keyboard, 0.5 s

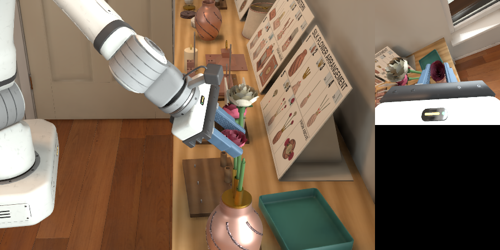R 81 510 828, 70 70 14, -16 35 -92, 33. Base. Camera 1613, 0 50 87, 100 0 0

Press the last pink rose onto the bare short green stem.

> d17 f5 s4 k1 q2 x7
